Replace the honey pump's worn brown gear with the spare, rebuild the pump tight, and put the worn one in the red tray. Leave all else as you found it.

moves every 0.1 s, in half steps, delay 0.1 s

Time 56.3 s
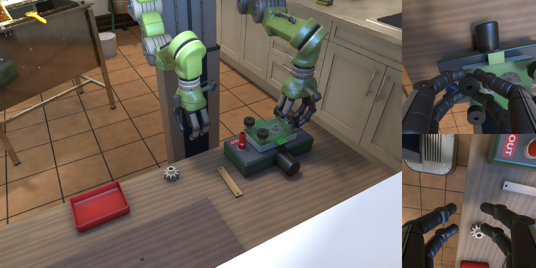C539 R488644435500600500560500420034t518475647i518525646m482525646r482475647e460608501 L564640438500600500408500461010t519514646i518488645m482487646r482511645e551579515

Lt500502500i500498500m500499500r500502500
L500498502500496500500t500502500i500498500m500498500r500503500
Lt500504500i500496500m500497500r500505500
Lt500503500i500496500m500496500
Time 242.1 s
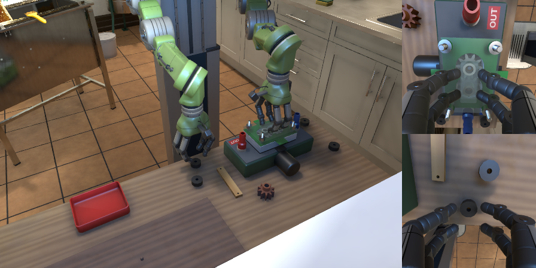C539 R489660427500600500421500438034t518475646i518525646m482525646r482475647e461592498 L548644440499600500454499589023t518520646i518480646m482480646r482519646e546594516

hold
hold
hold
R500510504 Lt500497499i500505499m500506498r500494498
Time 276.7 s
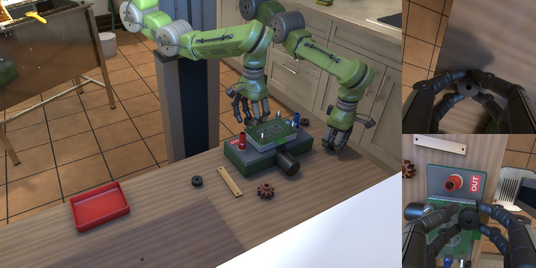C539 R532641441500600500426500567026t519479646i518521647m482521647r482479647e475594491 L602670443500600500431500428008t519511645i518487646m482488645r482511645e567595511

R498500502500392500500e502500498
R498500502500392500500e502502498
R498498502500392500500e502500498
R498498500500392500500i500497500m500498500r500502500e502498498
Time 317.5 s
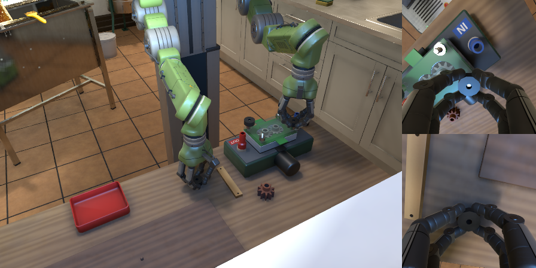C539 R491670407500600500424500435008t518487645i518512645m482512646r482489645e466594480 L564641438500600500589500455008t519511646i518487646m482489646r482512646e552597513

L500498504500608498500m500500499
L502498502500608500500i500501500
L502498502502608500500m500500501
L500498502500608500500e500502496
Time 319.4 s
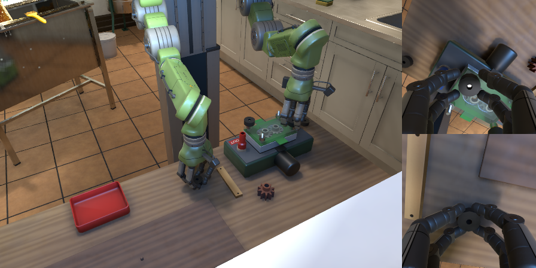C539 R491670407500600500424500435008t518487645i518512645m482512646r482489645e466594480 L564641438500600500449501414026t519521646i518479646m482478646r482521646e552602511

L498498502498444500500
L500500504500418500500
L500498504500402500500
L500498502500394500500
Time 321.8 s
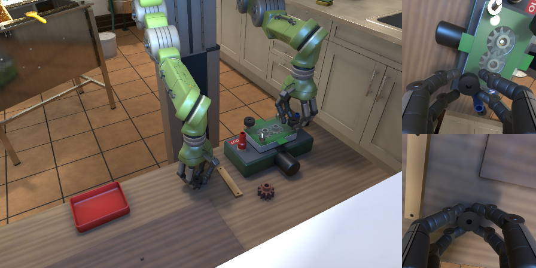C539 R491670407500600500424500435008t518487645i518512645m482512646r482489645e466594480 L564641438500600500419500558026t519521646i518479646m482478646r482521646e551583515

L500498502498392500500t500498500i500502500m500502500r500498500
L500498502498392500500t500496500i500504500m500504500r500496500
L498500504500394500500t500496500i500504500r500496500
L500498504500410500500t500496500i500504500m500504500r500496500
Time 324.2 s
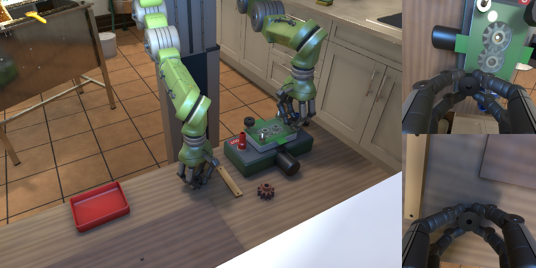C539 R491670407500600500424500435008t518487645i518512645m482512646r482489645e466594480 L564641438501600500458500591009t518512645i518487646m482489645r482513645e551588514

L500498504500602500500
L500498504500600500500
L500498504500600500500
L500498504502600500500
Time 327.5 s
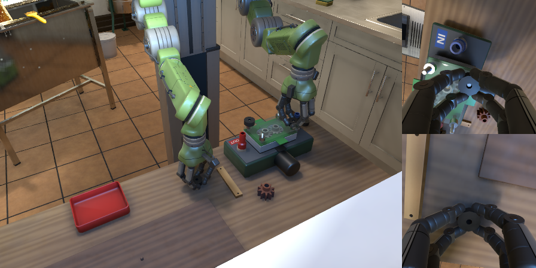C539 R491670407500600500424500435008t518487645i518512645m482512646r482489645e466594480 L564641438500600500568500427005t520508645i518486647m482493644r482512646e552599512

L502498506500504500500t498503501i500503499
L502498506500520500500
Ri499491496m499490496r499511495 L502498504500538500500
Ri499491496m499490496r499511495 L502498504500546500500
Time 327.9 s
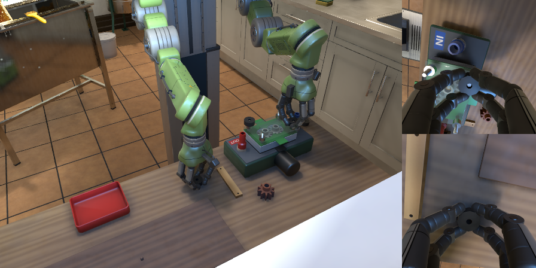C539 R491670407500600500424500435008t519488645i518512646m482512646r482489645e466594480 L564641438500600500557500418005t521508645i518486647m482494644r482512646e552600512

Rt499505498i499491496m499490496r499511495 L502498504500544500500
Ri499491496m499490496r499511495 L502498504500530500500
Ri499491497m499490496r499511495
Ri499491497m499490496r499511495
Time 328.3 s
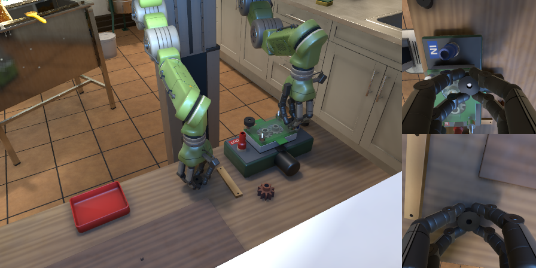C539 R491670407500600500424500435008t519487645i518511645m482512646r482489645e466594480 L564641438500600500539500408004t521507645i518486647m482495644r482512647e552600512

Ri499491497m499490496r499511495
Ri499491496m499490496r499511495 Lt498504502r500499500
Ri499491496m499490496r499511495 Lt498507502i500500499m500490502r500502500
Lt498513502i500493500m500484503r500508500
Lt497518502i500490500m500481503r500512500
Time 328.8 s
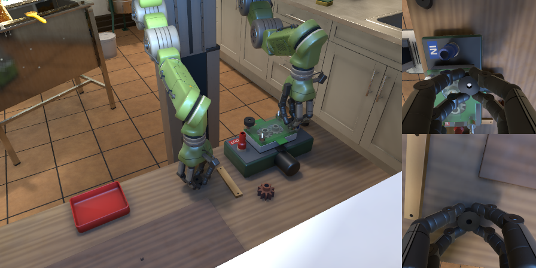C539 R491670407500600500424500435008t519487645i518511646m482512646r482489645e466594480 L564641438500600500539500408005t522507645i518486647m482495644r482513647e552600512

Lt497519502i500489500m500479503r500511500
Lt497517502i500493500m500478503
Lt499505500m500490501
Lt499500500i500499500m500498500
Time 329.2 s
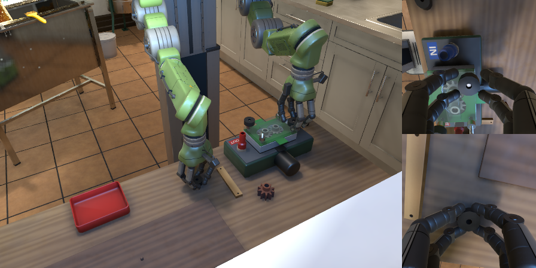C539 R491670407500600500424500435008t519487645i518511646m482512646r482489645e466594480 L564641438500600500539500408036t518527647i518475647m482474647r482524647e552600512

Lt500497500m500502500
hold
L500498502
hold
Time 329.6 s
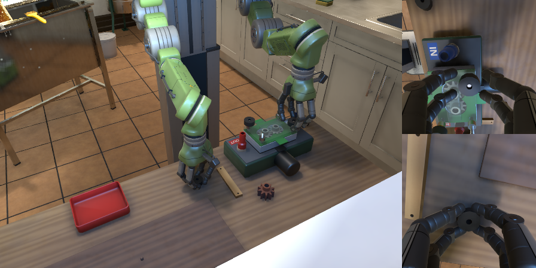C539 R491670407500600500424500435008t519487645i518511646m482512646r482489645e467594480 L564641438500600500538500408034t518525647i518475647m482474647r482525647e552600512

hold
R500486504 L500488504
R502472504 L502474506500498500500
R513450507500496500500 L512464521500492500500
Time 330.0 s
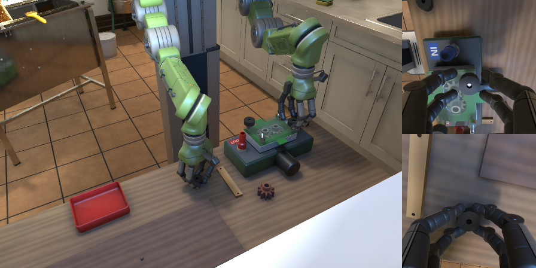C539 R491667407500600499424500435008t519487645i518511646m482512646r482489645e466593480 L564638439500600500539500408034t518525647i518475647m482475647r482525647e552599512

R525434516500492500500 L523464544500484500500
R542422523500488500500e511492507 L539476567500474500500
R552418528500484500500e514504505 L548492585500468500500
R558416530500482500500e518502499 L553504588500466500500
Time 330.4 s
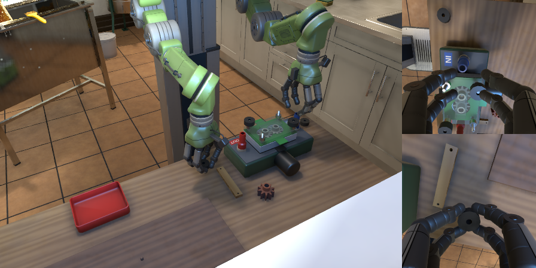C539 R499651411500600499430499428008t519487645i518511646m482512646r482489645e468591483 L572633451500600500554499416034t518525647i518475647m482475647r482525647e553597522

R560418530502482500500e522490494 L550512585502466500500
R564426529502482500500e525484492 L545528573502464500500
R573436533502482500500 L539544563502464500500
R581452538502482502500 L532564554502466500500
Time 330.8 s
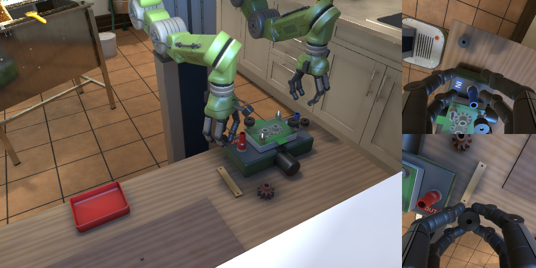C539 R513636418500600499441500420008t519487645i518511646m482512646r482489645e473588483 L581639468500600500574500433034t518525647i518475647m482475647r482525647e553602535

R585466540500482500500 L525578544500466500500
R581480540500484500500 L521582539500468500500
R573488537500486500500 L516572533500472498500
R552492526502490498500 L512552523500480498500
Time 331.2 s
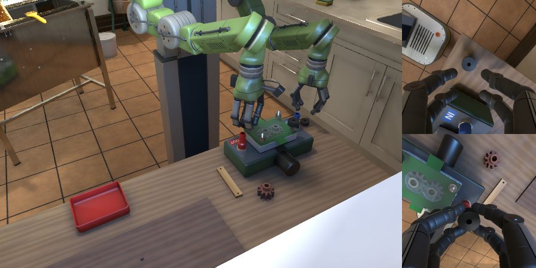C539 R531630426499600499451499413008t519487645i518511646m482512646r482489645e480584482 L587656476500600500588500453034t518525647i518475647m482475647r482525647e551610542

R531496518502494498500 L507532514500488500500
R513498509 L500514506500494500500
hold
hold
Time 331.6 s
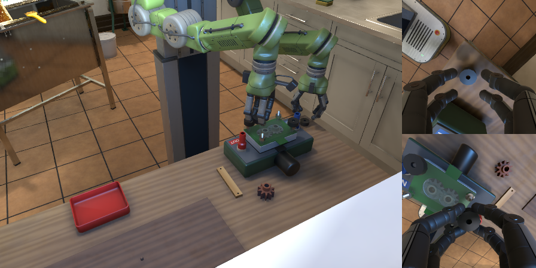C539 R536630428500600500453500412008t519487645i518511646m482512646r482489645e482584482 L588660477500600500591500458034t518525647i518475647m482475647r482525647e550612544

hold
hold
hold
R508506495500498500500
R515514489500496500500
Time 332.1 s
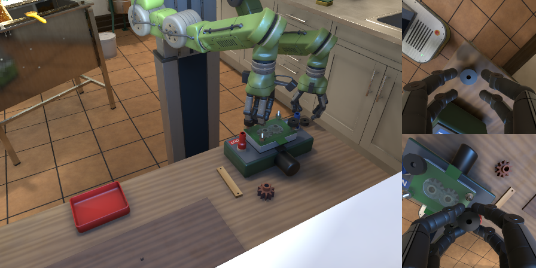C539 R536630428500600500453500412008t519487645i518511646m482512646r482489645e483584481 L588660477500600500591500458034t518525647i518475647m482475647r482525647e550612544

R517524489500496500500
R514530493
R508530497500498498500
R502522500
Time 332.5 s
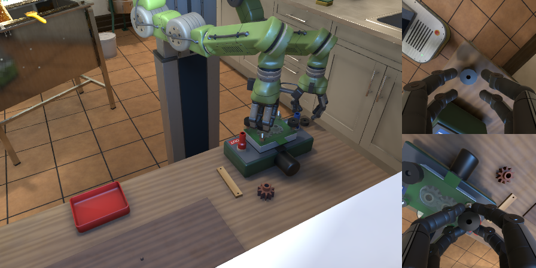C539 R539636426500600500455500410008t519487645i518511646m482512646r482489645e485587479 L588660477500600500591500458034t518525647i518475647m482475647r482525647e550612544

R496510502
hold
R496506502
hold
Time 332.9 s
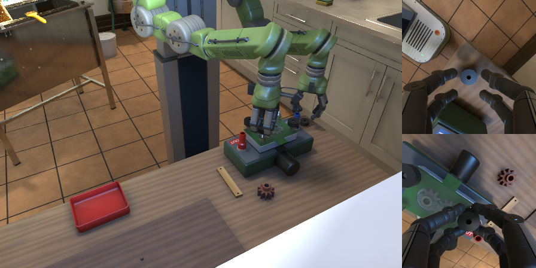C539 R540638426501600500456500410008t519487645i518511645m482512645r482489645e485587480 L587660478500600500591500458034t518525647i518475647m482475647r482525647e550612543

hold
R498504500
R500502500
hold
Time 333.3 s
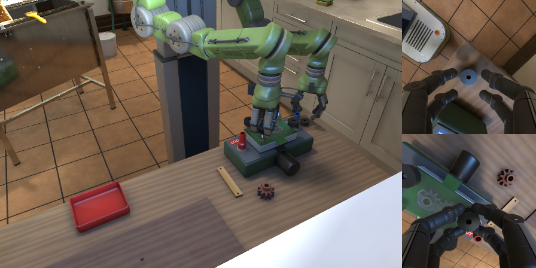C539 R540637426501600500456500410008t519487645i518511645m482512645r482489645e486587479 L587660478500600500591500458034t518525647i518475647m482475647r482525647e550612543

R498502504
hold
R496502504
R494502504
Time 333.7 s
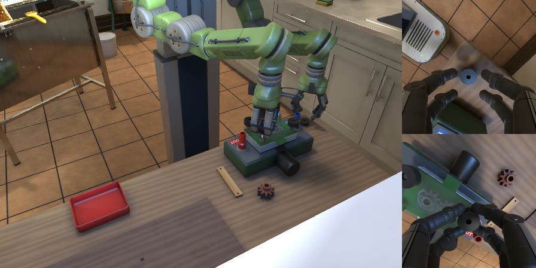C539 R540637426501600500456500410008t519487645i518511645m482512645r482489645e485587480 L588660477500600500591500458034t518525647i518475647m482475647r482525647e550612543

R492504505
R494504502
R494504500
R496504498
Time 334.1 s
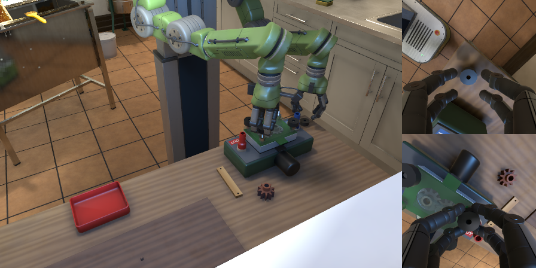C539 R540637426501600500456500410008t519487645i518511645m482512645r482489645e485587480 L588660478500600500591500458034t518525647i518475647m482475647r482525647e550612544

R498504498
hold
R498498504498500500500
hold
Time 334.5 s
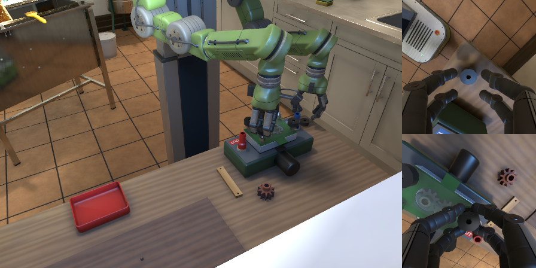C539 R539638426500600500456500410008t519487645i518511645m482512645r482489645e485588480 L588660477500600500591500458034t518525647i518475647m482475647r482525647e550612543

Rt500504499i500493498m500493498r500509497
hold
hold
Ri500492497m500491497r500510496
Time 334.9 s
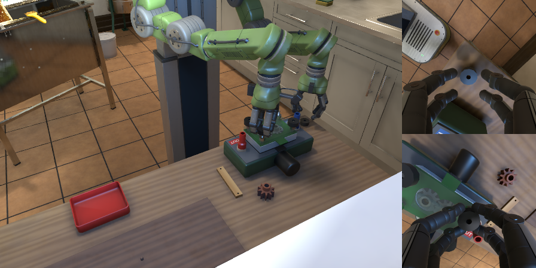C539 R539638426500600500456500410008t519487645i518512646m482512646r482488645e485588480 L588660477500600500591500458034t518525647i518475647m482475647r482525647e550612544

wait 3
R498502502500502500500
R498508502500506500500t499505498m500491496
R498508500500510500500
R498506500500518500500
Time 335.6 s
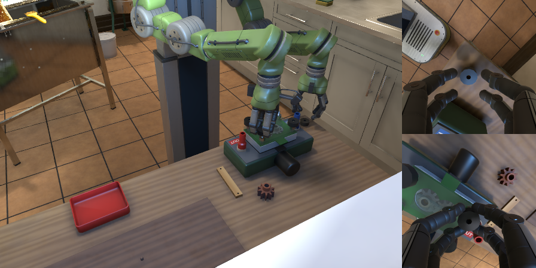C539 R539640426500600500453500412008t519487645i518512646m482512646r482488645e485589480 L588660477500600500591500458034t518525647i518475647m482475647r482525647e550612544

R498502502500538500500
R498500502500558500500
R498500502500580498500
R498500502500596498500t500506497i500491496m500490496r500511495
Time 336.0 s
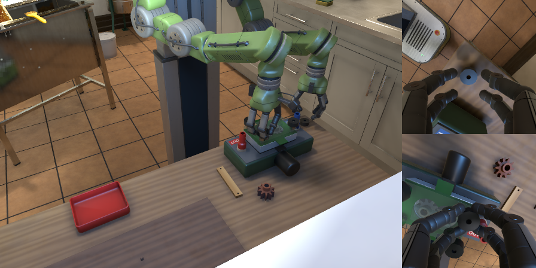C539 R539640426500600500427500432008t518487645i518511646m482512646r482488645e485591480 L588660477500600500591500458034t518525647i518475647m482475647r482525647e550612544

R498500502500604500500
R498500502500606500500
R498500500500606500500
R498500500500606500500
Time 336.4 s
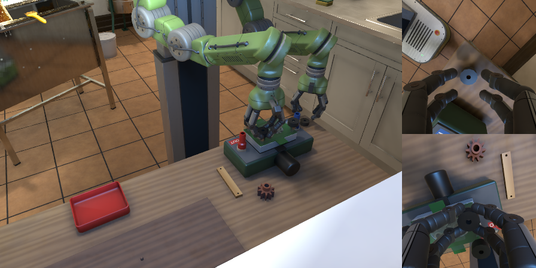C539 R539640426500600500400500503008t519487645i518511645m482512646r482489645e486595479 L588660477500600500591500458034t518525647i518475647m482475647r482525647e550612544

R498500500500608500500
R498500500500608498500
R498500500500606498500
R498500500500606500500
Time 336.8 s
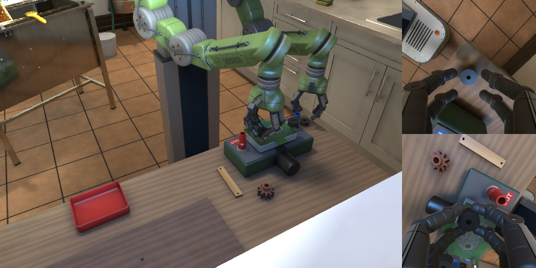C539 R539640426500600500433500574007t519487645i518511645m482512646r482489645e486599478 L588660477500600500591500458034t518525647i518475647m482475647r482525647e550612543

R498500500500606500500
R498500500500606500500
R498500500500606500500e504506498
R498500500500606500500e502500500
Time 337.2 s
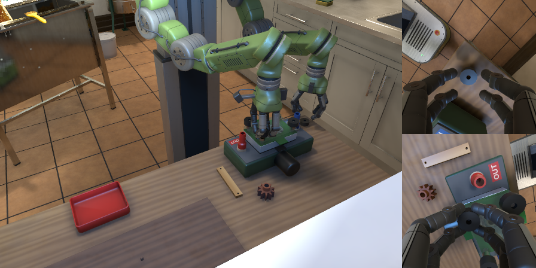C539 R539640426500600500506500600008t519487645i518511645m482512646r482489645e487601478 L588660477500600500591500458034t518525647i518475647m482475647r482525647e550612544

R498500502500606500500e500498502
R496500502500606500500e502500500
R496500500500608500500e502502500
R498500500498608498500e500500500
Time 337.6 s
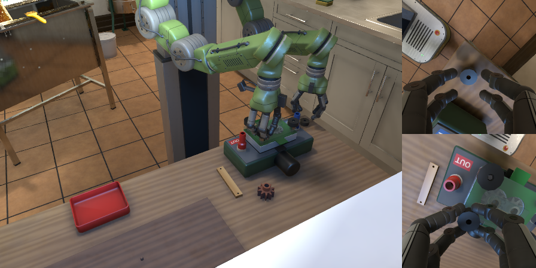C539 R539640426500600500575500566007t519487645i518511645m482512646r482489645e487601478 L588660477500600500591500458034t518525647i518475647m482475647r482525647e550612544

R496500502498606498500e500498502 L498498502
R496500502500606500500
R498500500500606500500e502500498 Le502502498
R498500502500606500500e502498500
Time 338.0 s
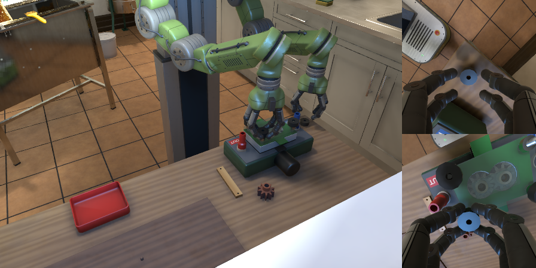C539 R539640426500600500600500492007t519488645i518511645m482512646r482489645e487601478 L588660477500600500591500458034t518525647i518475647m482475647r482525647e550612544

R496500502500608498500e502500500
R496500502500608498500e502502500
R498500502500606500500e502502500
R498500502500604500500t500504499i500494498m500492497r500508497
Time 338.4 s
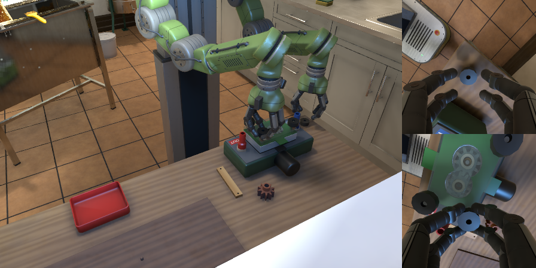C539 R539640426500600500564500423008t519487645i518511645m482512645r482489645e487601478 L588660477500600500591500458034t518525647i518475647m482475647r482525647e550612544

R498500502500590500500t500501499i500498499m500497499r500503499e504508498
R498500502500568500500t500499500i500501500m500501500r500499500
R498500502500538500500t500499500i500501500r500499500
Rt500498500i500502500m500502500r500498500
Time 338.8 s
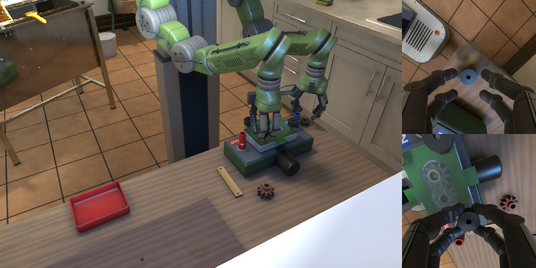C539 R539640426500600500510500401010t519486645i518512645m482513646r482488645e488603477 L588660477500600500591500458034t518525647i518475647m482475647r482525647e550612544

Rt500497500i500503500m500502500r500497500
Rt500496500i500504500m500504500r500496500
Ri500504500m500504500r500496500 L498498502500498500500
R498498500500478498500t500499500m500502500r500498500 L498498502500478500500
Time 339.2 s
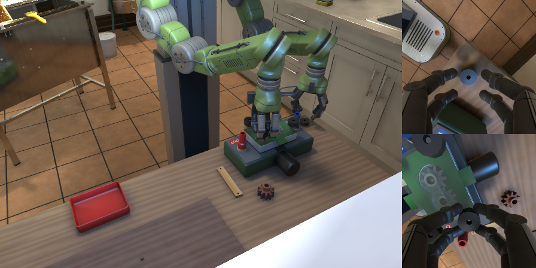C539 R539641426500600500508500400016t519483645i518515645m482516646r482485645e488603477 L588660477500600500591500458034t518525647i518475647m482475647r482525647e550612544

R498498502500452500500t500499501i500503501m500503501r500497501 L498498500500452500500
R498498502500424500500t500498501i500503501r500497501 L498498500500426498500
R498498502500404500500i500503501m500503500r500497501 L498500502500406500500
R498498500498394500500t499498501m500502500r500497501 L498498502498396500500
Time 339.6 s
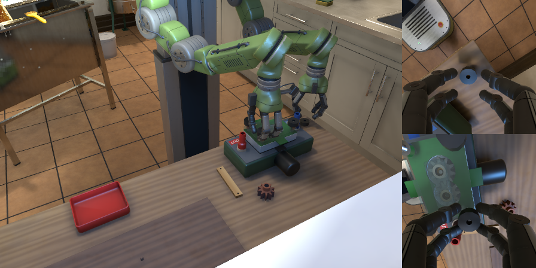C539 R539641426500600500548500413022t519481646i518519646m482519646r482481646e487601478 L588660477501600500600499499034t518525647i518475647m482475647r482525647e550610544

R498498502500392500500 L498498502500394500500
R498498502500392500500i500501500 L500500502500394500500
R498498500500392500500 L498500500500392500500
R498498500500392500500 L498498500500392500500
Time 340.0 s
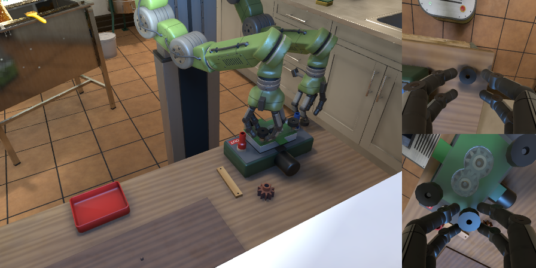C539 R539641426500600500597500475025t518479647i518520646m482520646r482479647e486598479 L588660478500600500571500571034t518525647i518475647m482475647r482525647e550606544

R498496502500394500500 L498498502498394500500
R498498502500394502500 L500498502498394498500
R498498502500392502500 L498500502500394500500
R498498502500392500500 L498500502500394500500e502492498
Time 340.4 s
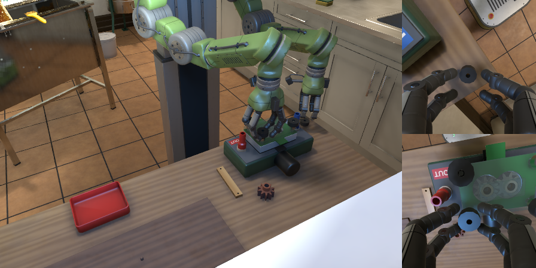C539 R539640426500600500585500552025t518479647i518521646m482520646r482479647e486594479 L588660477501600500498500600034t518525647i518475647m482475647r482525647e549603545

R498498502500392500500 L498498500500394500500
R498498500500392500500 L498498500498394500500
R498498500500392500500 L498498502498394500500
R498498502500392500500 L498498502500392500500
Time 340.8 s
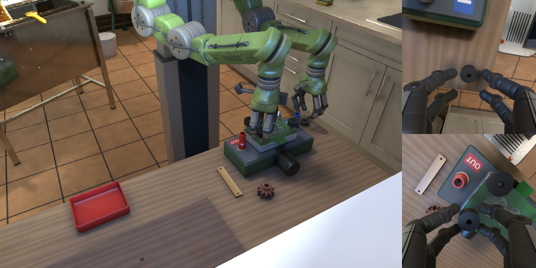C539 R539640426500600500521500598025t518479647i518521646m482520646r482479647e485591479 L588660477500600500428500569034t518525647i518475647m482475647r482525647e549600545

R498498502498392500500e500494500 L498498502500392500500e502492498
R500498502500392500500e500504500 L498498502500394500500e500502500
R500498502500394500500 L500498500500396498500
R498498502500394500500 L500498500500408498500e500502498
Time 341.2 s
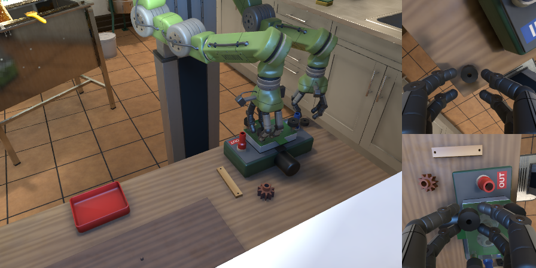C539 R539640426500600500444500583025t518479647i518521646m482520646r482479647e485590480 L588660478500600500400500496034t518525647i518475647m482475647r482525647e549599545

R498500502500392500500 L498500502498426500500
R498498500500392500500 L498500502498456500500
R498498502500392500500 L498498502500482500500
R496498502500392500500
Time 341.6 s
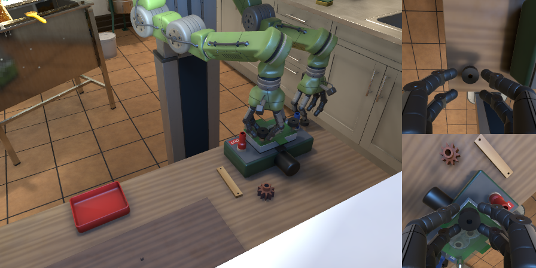C539 R539640426500600500401500517025t518479647i518521646m482520646r482479647e485586480 L588660477500600500412500452034t518525647i518475647m482475647r482525647e549599545

R498498502500392500500t500502500i500499500m500499500r500502500
R498498500498392500500t500505500i500496500m500496500r500505500e500494500
R498498502500394500500
R498500502500406500500t500505500i500496500m500496500r500505500
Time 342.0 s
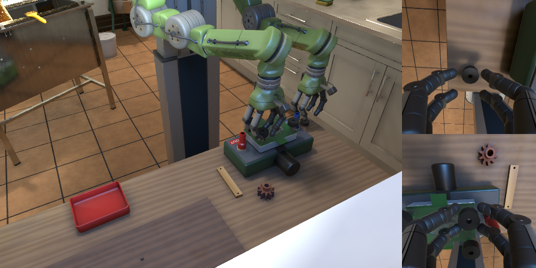C539 R539640426500600500420500440020t518482647i518519646m482519646r482482647e485584480 L588660478500600500412500452034t518525647i518475647m482475647r482525647e549599545

R498498500500426500500t500504500i500496500m500496500r500504500e502494498
R498498502500456500500t500501500i500499500m500499500r500503499
R498498500500482500500t500504498i500494498m500494498r500507497
Rt500506498i500492497m500492497r500510496
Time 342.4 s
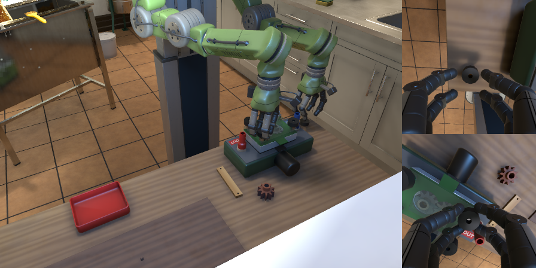C539 R539640426500600500455500411013t518486647i518515646m482515646r482485647e485583480 L588660478500600500412500452034t518525647i518475647m482475647r482525647e549599545

Rt500504498i500494498m500494498r500507497
Ri500494498r500508497
Rt500504498i500494498m500495498r500509497
L498498500
L496498498
Rt500505498i500492497m500494498r500510496
